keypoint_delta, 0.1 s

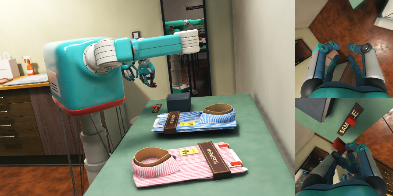R -24 303 1378, 13 92 36, -91 -3 41, 0, tips 0 23 85, 13 0 123, 0 22 123, -14 0 123. L -131 313 1639, 33 93 16, -2 18 -98, 28, tips 0 21 123, 21 0 123, 0 -21 123, -21 0 123. Base. Camera 1302, -4 27 96, 99 13 0

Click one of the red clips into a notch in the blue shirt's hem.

R486497500495501502495500501i493500497m500499500r507500497 L500500500500499504500501496t500500500i500500500m500500500r500500500 B500500500
